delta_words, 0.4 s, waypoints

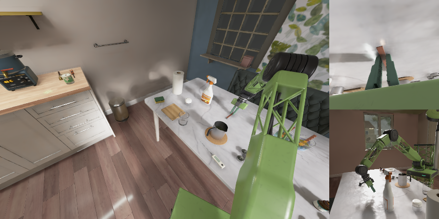R 602 697 705, -35 90 -26, 60 0 -80, 12. Base. Camera 698, 0 67 74, 100 0 0

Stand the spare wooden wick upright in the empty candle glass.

R left 32 up 63 near 6 tipnear 6 cw 20 tipright 2 close 4 B500500500
